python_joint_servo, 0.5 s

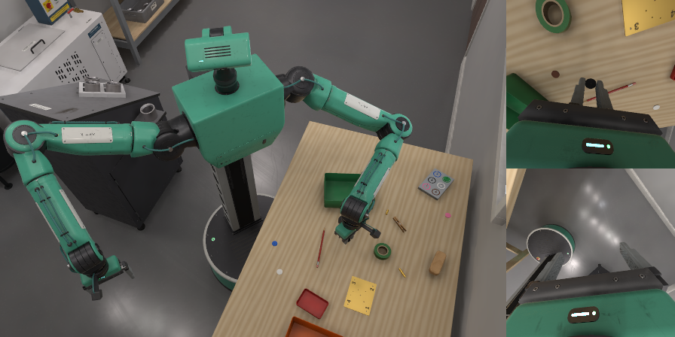R joints 20 119 -47 118 105 -57 7, 338 -591 248, 0 0 -100, 0 -100 0, 110. L joints 55 45 -74 109 64 -88 73, 515 204 90, 0 0 -100, 21 -98 0, 21. Torso joints 763. Base. Camera 995 -298 1433, -56 21 -80, 45 89 -9
right.servo_j([0.347, 2.071, -0.828, 2.058, 1.839, -0.993, 0.118])
right.gripper.move(0.110)
left.servo_j([0.964, 0.787, -1.300, 1.903, 1.114, -1.540, 1.275])
left.gripper.move(0.021)
torso.move(0.763)
base.move(0.000, 0.000, 0.000)

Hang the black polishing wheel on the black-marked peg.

right.servo_j([0.346, 2.070, -0.827, 2.058, 1.839, -0.994, 0.118])
left.servo_j([0.923, 1.069, -1.271, 1.941, 1.185, -1.424, 1.132])
left.gripper.move(0.018)
